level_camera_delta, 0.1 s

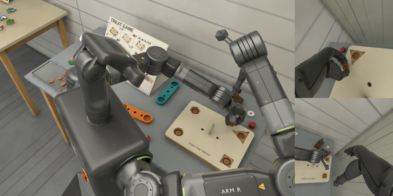R 323 551 529, 0 100 0, 85 0 52, 96, tips 15 -12 123, 21 106 124, 4 106 125, -13 107 122, -28 104 102. L 404 923 642, -1 100 0, -98 -1 -20, 22, tips 16 -28 124, 24 -64 126, 7 -65 126, -10 -41 61, -22 -40 55. Base. Camera 1010, 1 76 65, 100 -1 0

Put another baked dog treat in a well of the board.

R500500499 L547506474500512499485t500495499i500502499m500503499r500500500l500501500 B500500500
